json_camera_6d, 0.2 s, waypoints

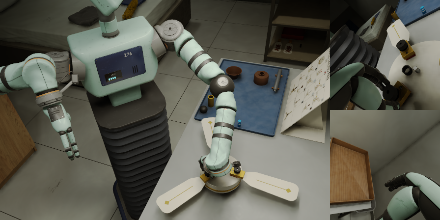R -250 86 836, 10 73 67, 38 60 -71, 81, tips 13 -10 103, 18 89 104, 3 90 105. L 171 248 1245, 10 73 67, 39 59 -70, 32, tips 13 -17 105, 18 -62 105, 3 -61 105. Base. Camera 1938, -10 -73 -67
{"right": {"position": [-0.250, 0.086, 0.836], "rotation": [0.922, -0.321, 0.218, 0.376, 0.598, -0.708], "gripper": 0.081, "thumb": [0.013, -0.010, 0.103], "index": [0.018, 0.089, 0.104], "middle": [0.003, 0.090, 0.105]}, "left": {"position": [0.171, 0.248, 1.245], "rotation": [0.913, -0.335, 0.230, 0.395, 0.591, -0.703], "gripper": 0.032, "thumb": [0.013, -0.017, 0.105], "index": [0.018, -0.062, 0.105], "middle": [0.003, -0.061, 0.105]}, "base": [0.000, 0.000, 0.000]}

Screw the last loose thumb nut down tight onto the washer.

{"right": {"position": [-0.249, 0.086, 0.836], "rotation": [0.922, -0.321, 0.219, 0.377, 0.600, -0.706], "gripper": 0.081, "thumb": [0.013, -0.010, 0.103], "index": [0.018, 0.089, 0.104], "middle": [0.003, 0.090, 0.105]}, "left": {"position": [0.171, 0.248, 1.246], "rotation": [0.758, -0.495, 0.425, 0.645, 0.469, -0.604], "gripper": 0.025, "thumb": [0.013, -0.025, 0.103], "index": [0.018, -0.056, 0.105], "middle": [0.003, -0.059, 0.104]}, "base": [0.000, 0.000, 0.000]}
